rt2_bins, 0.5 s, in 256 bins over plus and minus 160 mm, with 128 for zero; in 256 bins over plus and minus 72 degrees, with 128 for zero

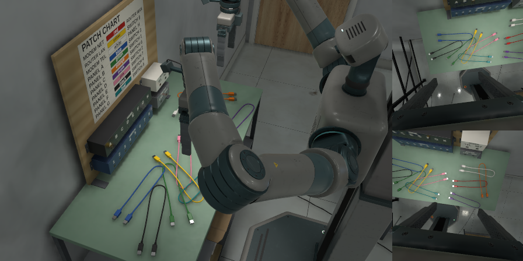R 493 -173 370, -1 -1 -100, 0 -100 1, 128. L 452 270 364, 0 -1 -100, 0 -100 1, 128. Base. Camera 210 976 1054, 24 -70 -67, -94 -34 2

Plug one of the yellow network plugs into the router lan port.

0 128 127 128 128 128 128 0 128 127 128 128 128 128 0 127 127 128
